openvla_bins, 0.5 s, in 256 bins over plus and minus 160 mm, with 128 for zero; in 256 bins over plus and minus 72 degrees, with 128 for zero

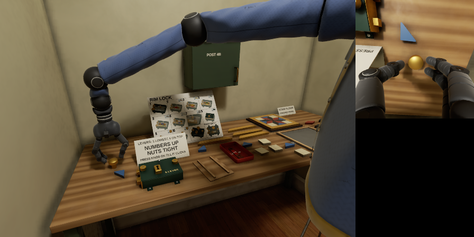R -301 174 813, 6 94 34, -96 15 -25, 51, tips 0 -37 176, 15 37 178, -15 36 177. Base. Camera 484, -5 -94 -34

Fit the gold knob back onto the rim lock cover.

129 137 131 128 128 128 95 128 128 128 128 127 128 128 128 128 128 128 128
